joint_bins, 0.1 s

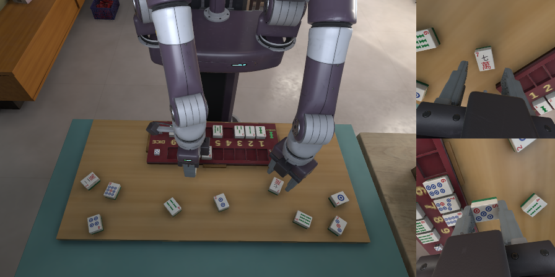R joints -17 30 24 88 -2 36 -69, 473 -69 91, 3 -1 -100, 100 -5 3, 39. L joints -2 36 19 87 1 38 -50, 499 173 82, 0 -1 -100, -77 -64 1, 54. Torso joints 643. Base. Camera 800 -38 710, -56 2 -83, -1 100 3

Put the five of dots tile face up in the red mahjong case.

116 124 131 134 127 124 137 79 133 145 119 106 128 142 141 146 128 128 128 128
